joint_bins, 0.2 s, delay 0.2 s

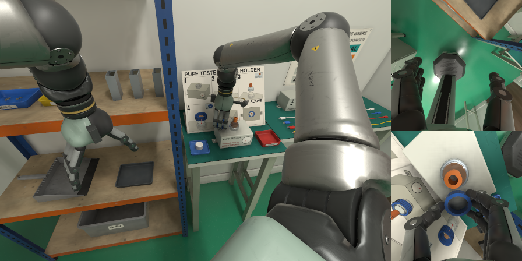R joints -41 126 14 79 -62 32 -15, 509 -587 90, 0 -1 -100, -49 87 0, 50, tips 0 -32 145, 23 26 146, 0 36 147, -23 25 146. L joints 133 -5 -110 85 -71 45 -90, 477 -89 237, 0 0 -100, 0 -100 0, 126, tips 0 76 145, 23 -74 147, 0 -74 147, -23 -74 147. Torso joints 629. Base. Camera 117 -61 567, 57 -52 -63, -68 -73 0

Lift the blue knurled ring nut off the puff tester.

128 128 128 128 128 128 128 128 128 124 128 128 136 128 128 132 128 128 136 128 128 128 128 128 128 128 128 255 128 128 128 128 128 128 128 128 128 128 128 128 128 128 128 128
